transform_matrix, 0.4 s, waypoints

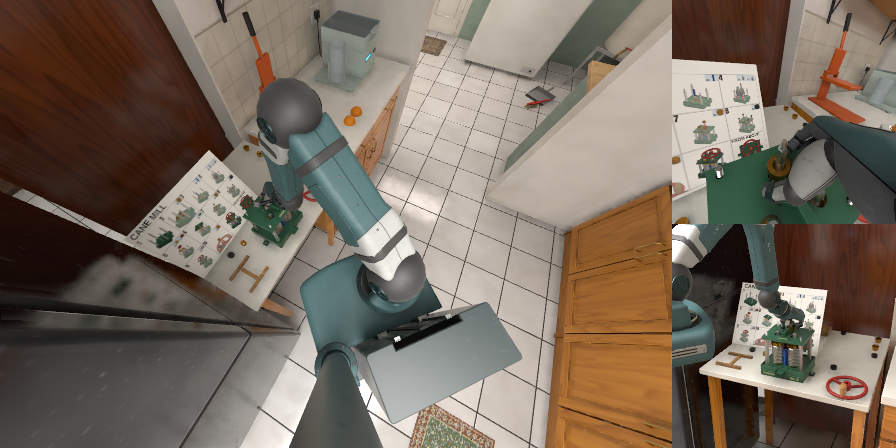R 526 250 183, 10 50 -86, 99 -16 2, 27, tips 16 17 125, 16 74 126, 6 43 74. Base. Camera -2 151 929, 41 -15 -90, -35 -94 0
matrix: 0.127 0.987 0.099 0.526 0.848 -0.160 0.505 0.250 0.514 0.020 -0.858 0.183; gripper: 0.027; thumb: 0.016 0.017 0.125; index: 0.016 0.074 0.126; middle: 0.006 0.043 0.074
base: 0.000 0.000 0.000

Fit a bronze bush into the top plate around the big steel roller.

matrix: 0.131 0.986 0.099 0.526 0.851 -0.163 0.499 0.250 0.508 0.019 -0.861 0.189; gripper: 0.025; thumb: 0.014 0.019 0.125; index: 0.015 0.075 0.126; middle: 0.006 0.044 0.073
